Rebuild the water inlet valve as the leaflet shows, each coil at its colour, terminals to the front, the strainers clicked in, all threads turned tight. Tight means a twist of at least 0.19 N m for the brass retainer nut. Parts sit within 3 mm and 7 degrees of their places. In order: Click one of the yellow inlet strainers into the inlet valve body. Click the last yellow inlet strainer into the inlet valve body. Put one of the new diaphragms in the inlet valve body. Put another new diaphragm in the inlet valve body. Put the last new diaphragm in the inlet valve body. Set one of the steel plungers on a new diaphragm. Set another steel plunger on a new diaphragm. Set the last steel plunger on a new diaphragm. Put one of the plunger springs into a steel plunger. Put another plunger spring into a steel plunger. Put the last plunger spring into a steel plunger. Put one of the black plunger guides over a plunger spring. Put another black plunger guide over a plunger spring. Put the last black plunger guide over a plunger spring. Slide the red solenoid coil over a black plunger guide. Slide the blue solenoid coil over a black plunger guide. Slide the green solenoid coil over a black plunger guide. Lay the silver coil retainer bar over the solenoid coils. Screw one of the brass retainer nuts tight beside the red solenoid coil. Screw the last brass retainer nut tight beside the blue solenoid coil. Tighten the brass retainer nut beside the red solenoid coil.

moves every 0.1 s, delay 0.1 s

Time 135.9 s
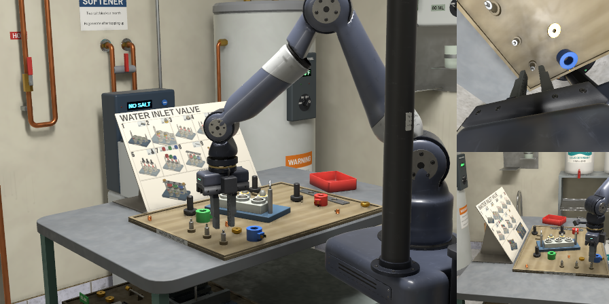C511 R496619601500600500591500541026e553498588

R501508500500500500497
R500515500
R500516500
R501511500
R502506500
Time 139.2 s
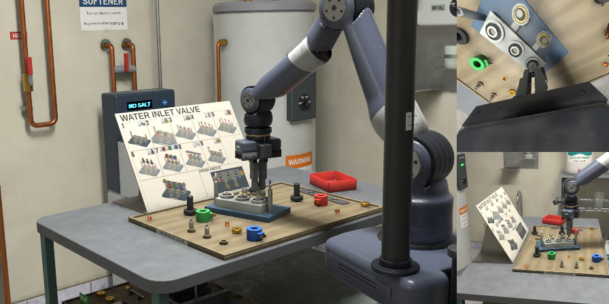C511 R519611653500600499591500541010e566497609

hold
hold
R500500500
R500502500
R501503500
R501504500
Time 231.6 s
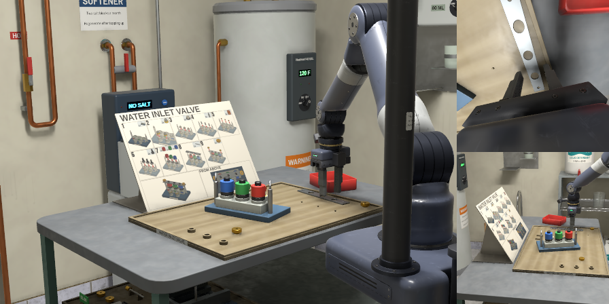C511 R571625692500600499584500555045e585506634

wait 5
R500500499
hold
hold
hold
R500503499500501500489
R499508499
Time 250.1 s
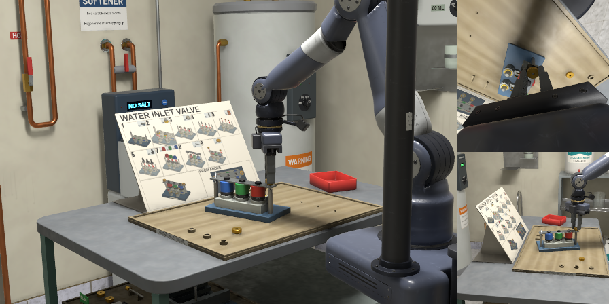C511 R526604648500600500486500401024e573492602

R501500500500532500500
hold
hold
hold
R501500500500500500510
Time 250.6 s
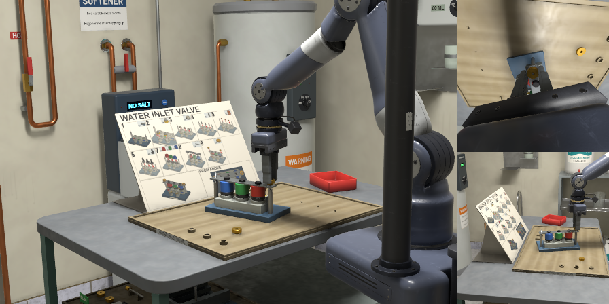C511 R526604648501600499450500414024e573492602

R501500500500500500508
hold
hold
R501499500500487500500
R501499500500463500500
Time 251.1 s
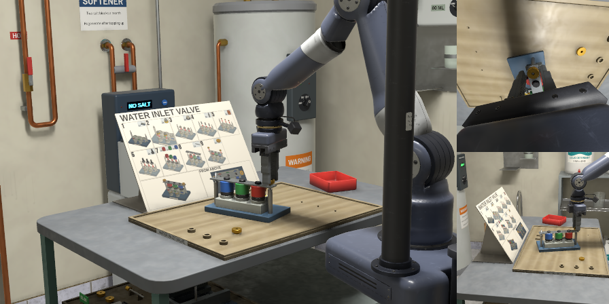C511 R526605648501600499457500410032e573492602

R501500500500447500500
R501500499500443500500
R501500499500442500500
R501499500500442500500
R501499500500441500500
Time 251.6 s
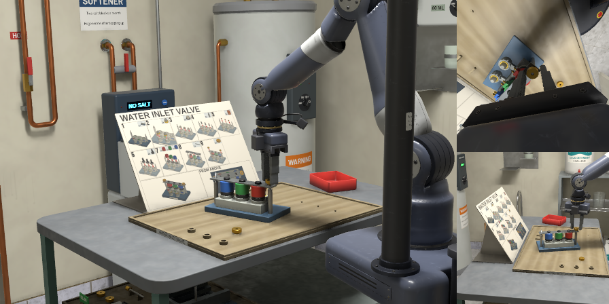C511 R526605648501600500557499418032e573492602

R501500500500441500500
R501500500500442500500
R501500500499442500500
R501499500499442500500
R501500500500442500500
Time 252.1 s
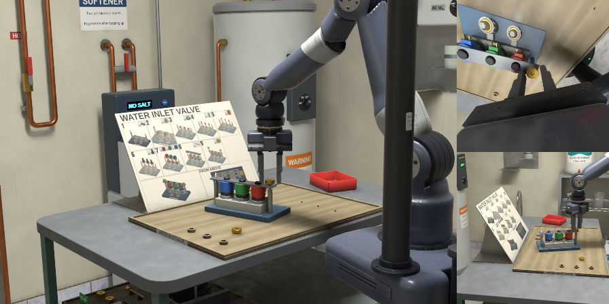C511 R526605648501600499599500515032e573492602

R501500500500443500500
R500499499500442500500
R500499500500442500500
R501500500500442500500
R501500500500442500500
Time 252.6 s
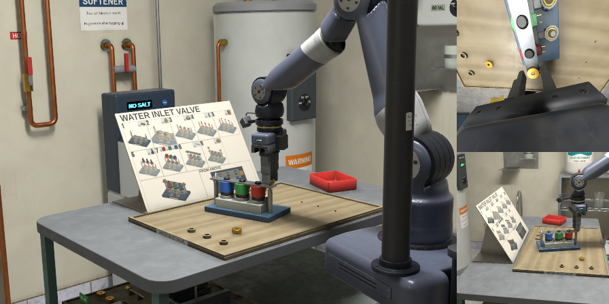C511 R526605648501600499531500595032e573493603

R501499500500442500500
R501499500500442500500
R501500500500442500500
R501500499500442500500
R501500499500442500500
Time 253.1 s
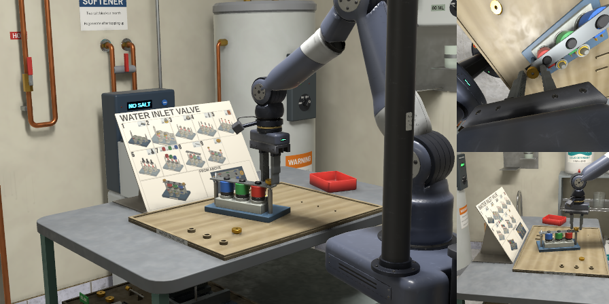C511 R526605648501600499429501570032e572493603

R501499500500442500500
R501499500500442500500
R501500500500442500500
R501500500500442501500
R501500500500455501500
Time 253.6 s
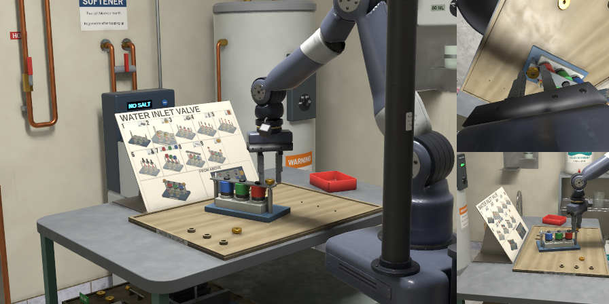C511 R526605648501600499406500467032e573493603

R501499500500479500500
hold
hold
R501500500500501500486
hold
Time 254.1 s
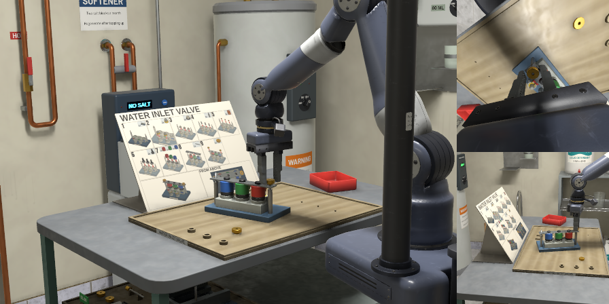C511 R526605648501600499413500450030e572493603

hold
hold
R501499500500504500500
R501499500500523500500
R501499500500543500500
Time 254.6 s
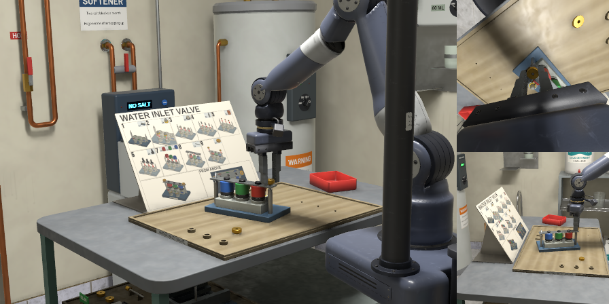C511 R526605648501600499407501464024e572493603

R501499500501551500500
R501499500501553500500
R501499500500554501500
R501499500500554501500
R501499500500554500500
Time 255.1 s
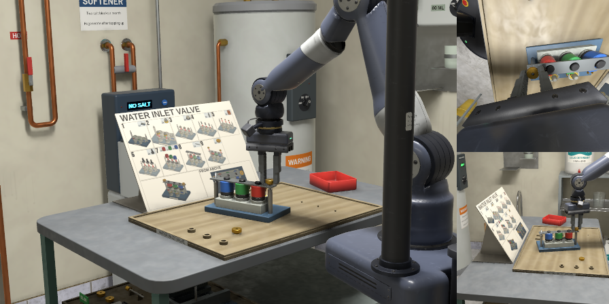C511 R526605648500600500420501560024e573493602

R501499500500554500500
R501499500500554500500
R501499500500554500500
R501499500500554500500
R501499500500554500500
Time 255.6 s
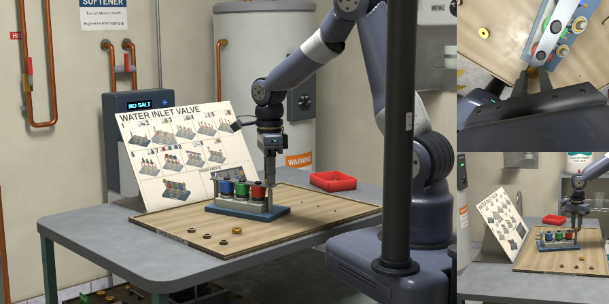C511 R526605648501600499510500599024e572493603

R501499500500553500500
R501499500500553500500
R501499500500555500500
R501499500500554501500
R501499500501554500500
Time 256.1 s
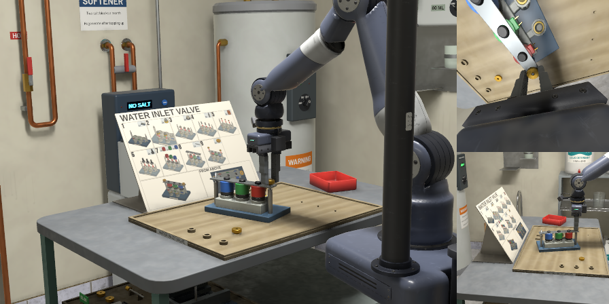C511 R526605648501600499590500543024e572493603

R501499500500554500500
R501499500500554500500
R501499500500554500500
R501499500501554500500
R501499500501554500500
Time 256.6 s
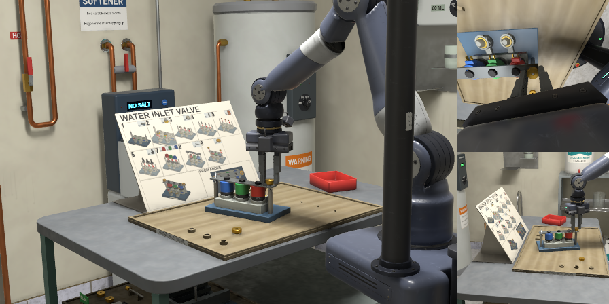C511 R526605648501600499583499445024e572493603

R501498500500554501500
R501498500500554501500
R501498500500554500500
R501498500501554500500
R501498500501554500500
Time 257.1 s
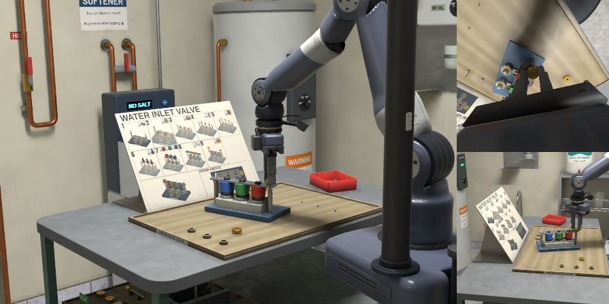C511 R526605648501600499495499400024e572493603

R501498500500550500500
R501498500500531500500
R501498500500511500500
hold
hold
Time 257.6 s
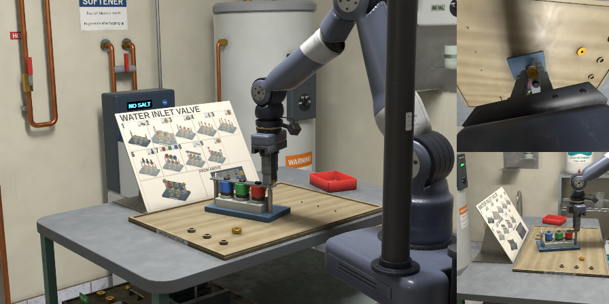C511 R526605648501600499450500414024e572493603

hold
hold
R501497500
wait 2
R501497500500500500510
R501497500500500501508
hold
R502500499500500500500
R501500499500487499500
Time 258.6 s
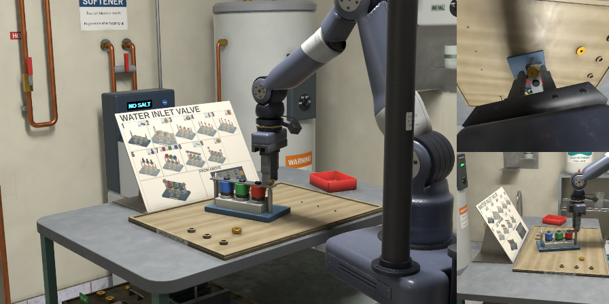C511 R526604648500600499450500414032e573492602

R501500499500463500500
R501500500500447500500
R501500500500442500500
R501500500500442500500
R501499500500443500500
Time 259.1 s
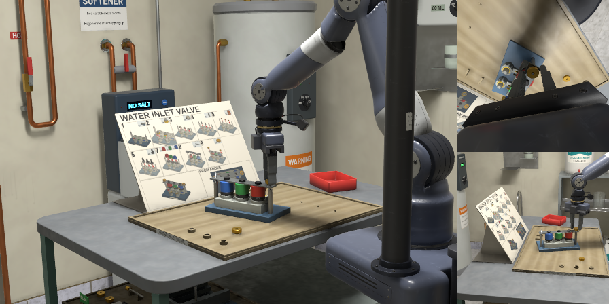C511 R526605648501600500538499408032e573492602

R501499500500442500500
R501500499500442500500
R501500499500442500500
R501499500500441500500
R501499500500443500500
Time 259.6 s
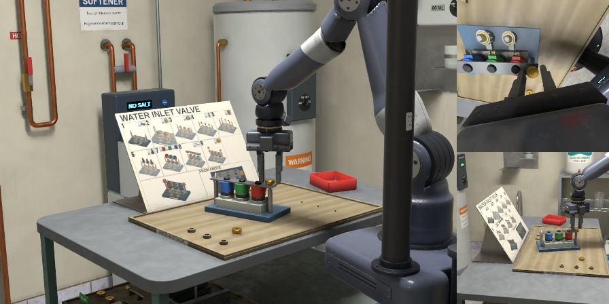C511 R526605648500600500600500493032e573492602

R501500500500443500500
R501500500500442500500
R501500500500442499500
R501499500500442499500
R501499499500442500500
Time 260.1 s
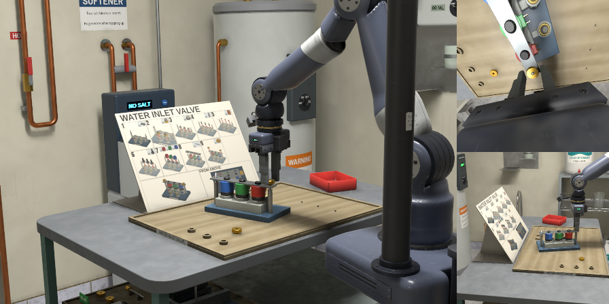C511 R526605648501600500551500586032e573492602

R501499500500441500500
R501500500500442500500
R501500500500442500500
R501500500500442500500
R501499500500442500500
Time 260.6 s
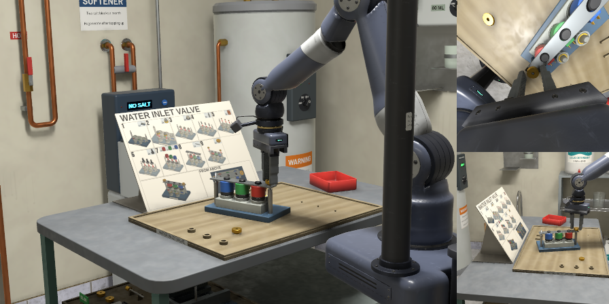C511 R526605648500600500446501584032e573492602

R501499500500442500500
R501500500500442500500
R501500499500442500500
R501500499500442500500
R501499500500442500500
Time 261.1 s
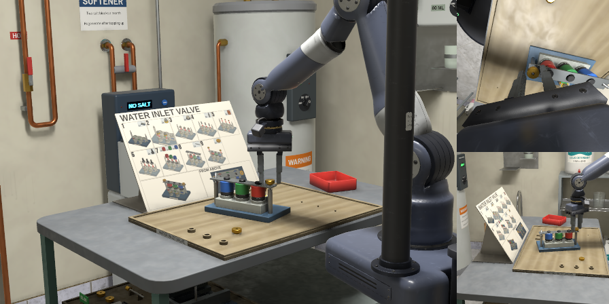C511 R526605648501600499401501490032e573492602

R501499500500454500500
R501499500500479500500
hold
hold
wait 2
R501501500
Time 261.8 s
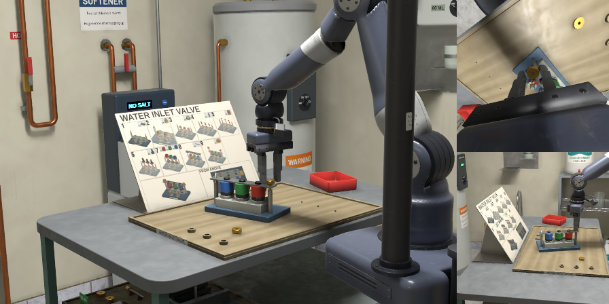C511 R526605648501600499413500451032e573492602

hold
hold
hold
R501500499500499500486
hold
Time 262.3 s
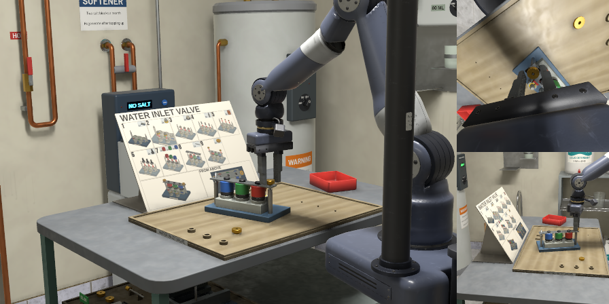C511 R526605648501600499413500450028e572493603

hold
R501499500
R501499500500513500500
R501499500500535501500
R501499500500549501500
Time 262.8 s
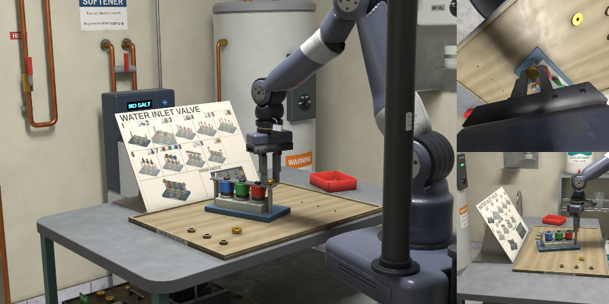C511 R526605648500600499404500473024e572493603

R501499500500553500500
R501499500500554500500
R501499500500553500500
R501499500500554500500
R502499500500554500500
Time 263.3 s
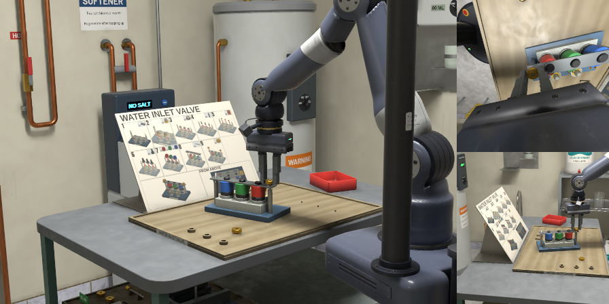C511 R526605648500600500427501568024e572493603

R502499500500554500500
R502499500500554500500
R502499500500554500500
R502499500500554500500
R502499499500554500500
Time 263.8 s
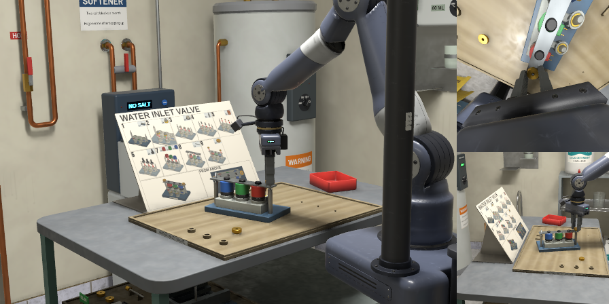C511 R526605648500600500520500598024e572493603

R502499499500554500500
R502499499500553500500
R502499499500554500500
R502499499500555500500
R502499499500554500500
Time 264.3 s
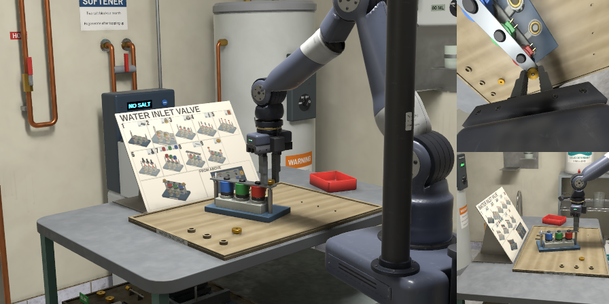C511 R526605648501600500594499533024e572493603

R501499499500554500500
R501499499500554501500
R501499499500553501500
R501499499500554501500
R501499499500554501500
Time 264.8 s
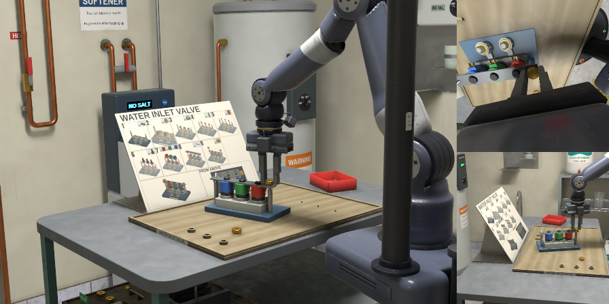C511 R526605648501600500577499437024e572493603

R501499499500554500500
R501499499500555500500
R501499499500554501500
R500499499500554501500
R500499499500554500500
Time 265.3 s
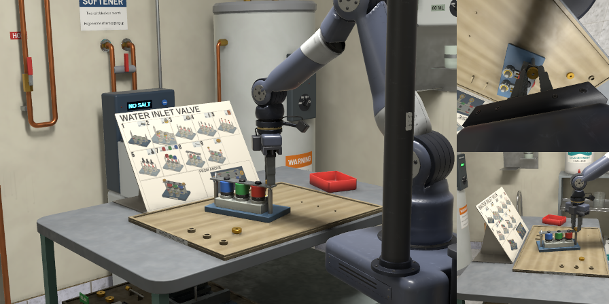C511 R526605648501600500486500401024e572493603

R500498499500542500500
R501498500500519500500
R501498500500505501500
hold
hold
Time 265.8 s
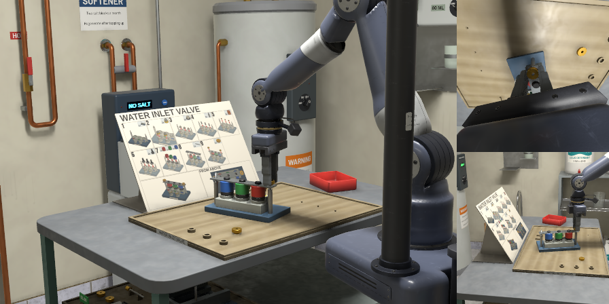C511 R526605648500600499449500414024e572493603

hold
hold
R500497500
hold
hold
R501499500
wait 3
R501499500500500500510
R501499500500500500508
hold
hold
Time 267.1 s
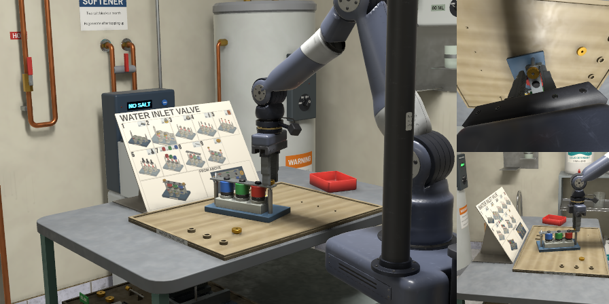C511 R526605648500600499449500414032e572493603

R501500499500491500500
R501499499500468500500
R501498500500449500500
R501498500500443500500
R501499500500443500500
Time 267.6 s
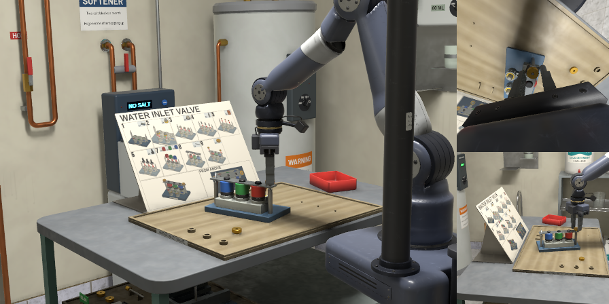C511 R526605648501600499512499401032e573492602

R501499500500441500500
R501500500500441500500
R500500500500442500500
R501500500500442500500
R501499500500442500500
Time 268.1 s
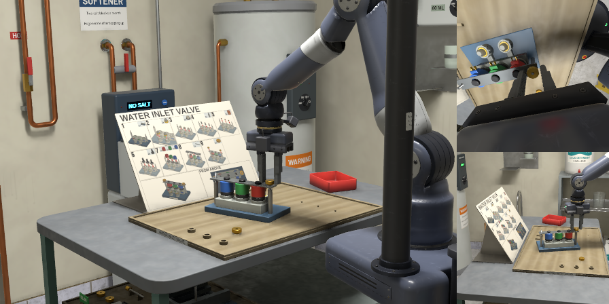C511 R526605648501600500594499467032e573493602

R501499500500442500500
R501500500500442500500
R501500500500443500500
R501500499500442500500
R501499499500441500500
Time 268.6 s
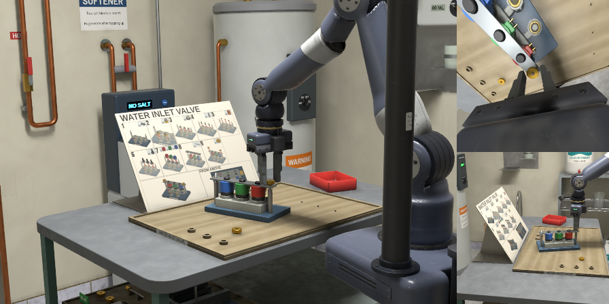C511 R526605648500600500572500569032e573492602

R501499500500441500500
R501499500500442499500
R501500500500443499500
R501500500500442500500
R501500500500441500500
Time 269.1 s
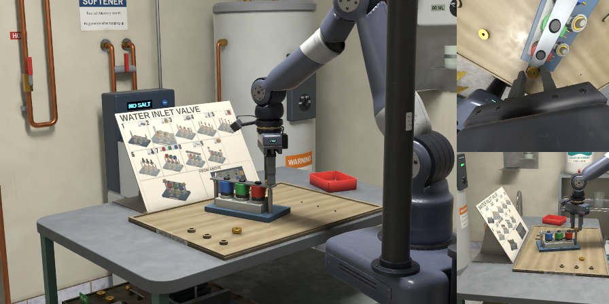C511 R526605648501600499470501595032e572493603

R501499500500442500500
R501499500500442500500
R501499500500442500500
R501500499500442500500
R501500500500441500500
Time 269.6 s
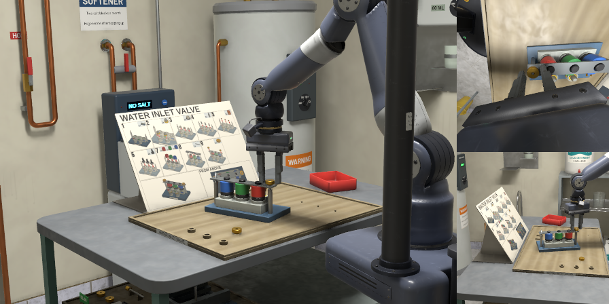C511 R526605648501600500401501516032e572493603

R501500500500441500500
R501499500500451500500
R501499499500474500500
R501499500500493501500
R501500500
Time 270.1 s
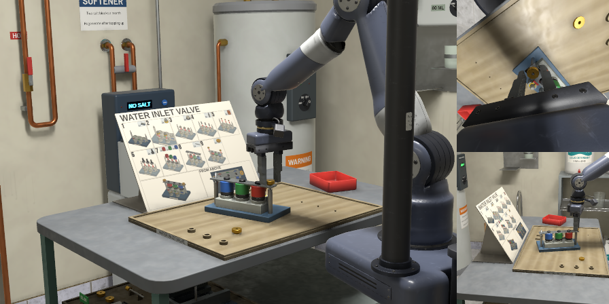C511 R526605648500600500413500450032e573492602

R501500500500500500500
R501500499500500500486
hold
R501499500
hold
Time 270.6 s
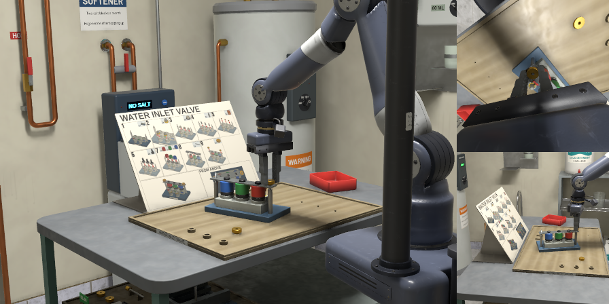C511 R526605648500600500413500450024e573492602

R501499500500509500500
R501499500500530500500
R501499500500547500500
R501499500500553500500
R501499500500553500500
